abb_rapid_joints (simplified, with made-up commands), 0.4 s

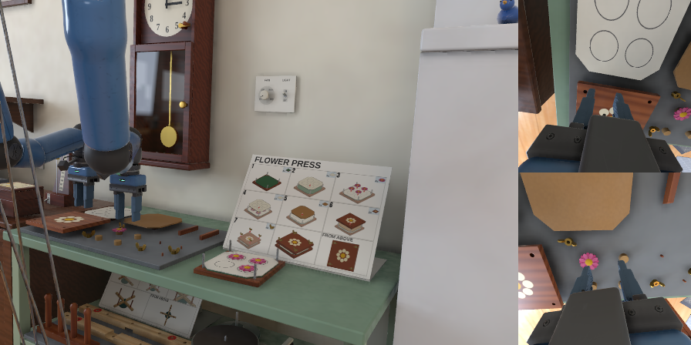R joints -38 21 77 0 -99 31, 460 85 813, 0 -1 -100, 13 -99 1, 47. L joints 14 12 91 0 -103 -14, 495 318 813, 0 0 -100, -1 -100 0, 35. Torso joints 687. Base. Camera -423 -821 1105, 87 47 -12, 48 -88 5
T_ROB_R: MoveAbsJ [-38.5,21.2,77.4,-0.4,-98.9,30.8], v10, fine, tool0;
T_ROB_R: g_MoveTo 46.9;
T_ROB_L: MoveAbsJ [13.9,11.7,91.0,0.1,-102.8,-14.3], v10, fine, tool0;
T_ROB_L: g_MoveTo 34.5;
Set_torso [686.7];
Set_base [0.0,0.0,0.0];

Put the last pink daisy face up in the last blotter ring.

T_ROB_R: MoveAbsJ [-41.5,24.6,72.2,-0.2,-96.6,30.3], v100, fine, tool0;
Set_base [-0.1,0.1,0.0];
